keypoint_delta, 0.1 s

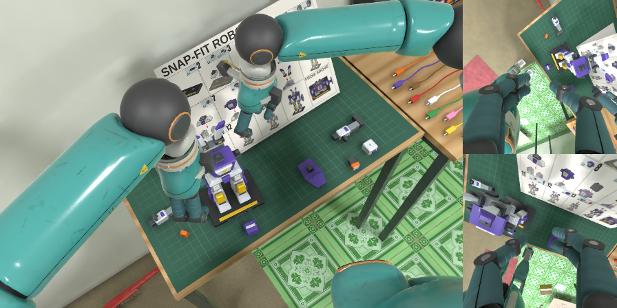R -30 663 429, -8 100 4, 55 1 83, 38, tips 0 -29 145, 12 28 147, -12 26 146. L -121 562 233, -1 100 1, 9 -1 100, 30, tips 0 24 146, 12 -23 147, -12 -23 147. Base. Camera 898, -11 88 47, 99 12 0

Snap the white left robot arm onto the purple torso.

R541524522481496502515504482t500500500i500500500m500501500 L499501500501499500501499500t500500500i500500500m500499500 B500500500
